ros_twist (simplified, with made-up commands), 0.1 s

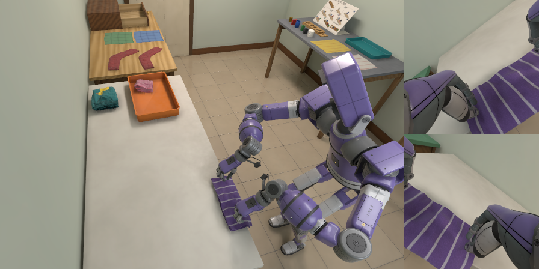R 559 -92 52, 0 0 -100, 100 0 0, 6, tips 15 37 124, 21 57 125, 4 57 125, -12 56 121. L 558 103 50, -1 0 -100, -100 0 1, 5, tips 15 -37 124, 21 -57 125, 4 -57 125, -13 -57 121. Base. Camera 910 509 1034, -23 -66 -71, -96 28 5

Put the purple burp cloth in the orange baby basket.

right_twist: {linear: {x: 0.003, y: -0.004, z: 0.002}, angular: {x: 0.00, y: 0.00, z: 0.00}}
right_gripper: {position: 0.006}
right_thumb: {thumb_x: 0.000, thumb_y: 0.000, thumb_z: 0.000}
right_index: {index_x: 0.000, index_y: 0.000, index_z: 0.000}
right_middle: {middle_x: 0.000, middle_y: 0.000, middle_z: 0.000}
right_ring: {ring_x: 0.000, ring_y: 0.000, ring_z: 0.000}
left_twist: {linear: {x: 0.000, y: 0.000, z: 0.000}, angular: {x: 0.00, y: 0.00, z: 0.00}}
left_gripper: {position: 0.006}
left_thumb: {thumb_x: 0.000, thumb_y: 0.000, thumb_z: 0.000}
left_index: {index_x: 0.000, index_y: 0.000, index_z: 0.000}
left_middle: {middle_x: 0.000, middle_y: 0.000, middle_z: 0.000}
left_ring: {ring_x: 0.000, ring_y: 0.000, ring_z: 0.000}
cmd_vel: {linear: {x: 0.000, y: 0.000}, angular: {z: 0.00}}
